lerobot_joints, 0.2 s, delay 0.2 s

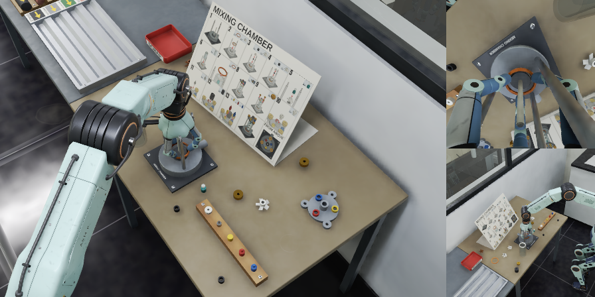R joints -22 50 68 -4 53 11, 559 235 68, 0 0 -100, 97 23 0, 42, tips 0 -27 146, 26 15 147, -27 14 147. Torso joints 219. Base. Camera -10 -431 1235, 45 39 -81, 65 -76 -1
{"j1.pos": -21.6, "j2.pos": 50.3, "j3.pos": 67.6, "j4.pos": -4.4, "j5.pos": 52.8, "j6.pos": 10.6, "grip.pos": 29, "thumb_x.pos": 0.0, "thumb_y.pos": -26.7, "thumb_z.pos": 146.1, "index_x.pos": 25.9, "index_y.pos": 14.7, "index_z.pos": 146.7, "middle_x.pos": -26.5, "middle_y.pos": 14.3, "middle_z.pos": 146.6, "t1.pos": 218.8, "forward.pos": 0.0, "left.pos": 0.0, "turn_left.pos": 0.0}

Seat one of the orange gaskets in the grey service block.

{"j1.pos": -21.6, "j2.pos": 51.8, "j3.pos": 67.4, "j4.pos": -4.5, "j5.pos": 51.5, "j6.pos": 10.6, "grip.pos": 19, "thumb_x.pos": 0.0, "thumb_y.pos": -19.7, "thumb_z.pos": 144.0, "index_x.pos": 16.1, "index_y.pos": 9.0, "index_z.pos": 143.1, "middle_x.pos": -16.1, "middle_y.pos": 9.0, "middle_z.pos": 142.9, "t1.pos": 218.8, "forward.pos": 0.0, "left.pos": 0.0, "turn_left.pos": 0.0}
